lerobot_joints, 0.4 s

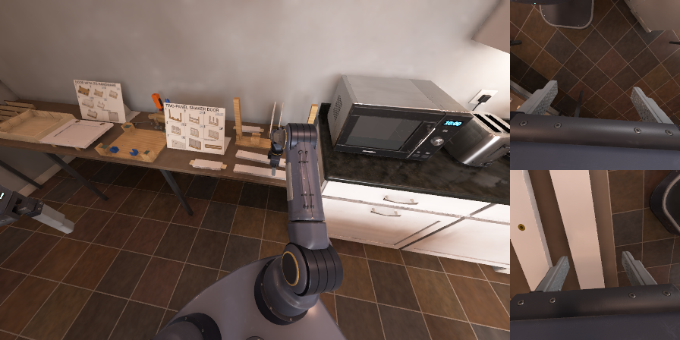R joints 18 58 -17 60 -4 55 -71, 561 -453 865, -1 0 -100, -73 68 1, 79. L joints -7 -6 4 89 -20 100 8, 333 276 1280, 0 0 -100, 0 100 0, 110. Torso joints 585. Base. Head -29 49. Camera 42 -38 1596, 58 -32 -75, -48 -88 0
{"right_j1.pos": 18.4, "right_j2.pos": 58.1, "right_j3.pos": -17.4, "right_j4.pos": 60.0, "right_j5.pos": -4.0, "right_j6.pos": 54.6, "right_j7.pos": -71.5, "right_grip.pos": 72, "left_j1.pos": -6.9, "left_j2.pos": -5.8, "left_j3.pos": 4.1, "left_j4.pos": 89.4, "left_j5.pos": -19.5, "left_j6.pos": 99.7, "left_j7.pos": 8.2, "left_grip.pos": 100, "t1.pos": 585.1, "forward.pos": 0.0, "left.pos": 0.0, "turn_left.pos": 0.0, "pan.pos": -28.6, "tilt.pos": 48.7}

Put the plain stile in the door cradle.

{"right_j1.pos": 21.3, "right_j2.pos": 62.8, "right_j3.pos": -15.8, "right_j4.pos": 53.4, "right_j5.pos": -4.3, "right_j6.pos": 55.4, "right_j7.pos": -75.6, "right_grip.pos": 72, "left_j1.pos": -6.9, "left_j2.pos": -5.8, "left_j3.pos": 4.1, "left_j4.pos": 89.5, "left_j5.pos": -19.6, "left_j6.pos": 99.7, "left_j7.pos": 8.2, "left_grip.pos": 100, "t1.pos": 585.2, "forward.pos": 0.0, "left.pos": 0.0, "turn_left.pos": 0.0, "pan.pos": -28.7, "tilt.pos": 48.6}
